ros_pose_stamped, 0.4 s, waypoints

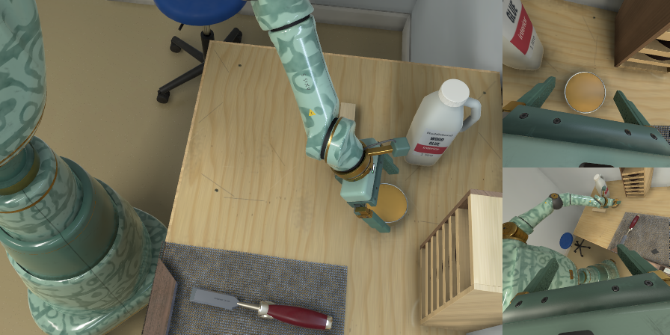R 442 -36 557, -26 72 -64, 91 -4 -42, 110. L 519 536 42, 47 38 -79, 63 -78 1, 110. Camera 684 109 964, -36 26 -90, 60 80 -1
right_pose: {position: {x: 0.4416, y: -0.0359, z: 0.5569}, orientation: {x: -0.708, y: -0.564, z: -0.134, w: 0.402}}
right_gripper: {position: 0.1100}
left_pose: {position: {x: 0.5191, y: 0.5361, z: 0.0419}, orientation: {x: -0.893, y: -0.317, z: -0.303, w: 0.104}}
left_gripper: {position: 0.1095}

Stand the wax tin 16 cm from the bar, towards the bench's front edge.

right_pose: {position: {x: 0.4411, y: -0.0357, z: 0.5572}, orientation: {x: -0.708, y: -0.564, z: -0.134, w: 0.402}}
left_pose: {position: {x: 0.5194, y: 0.5364, z: 0.0223}, orientation: {x: -0.893, y: -0.313, z: -0.306, w: 0.104}}
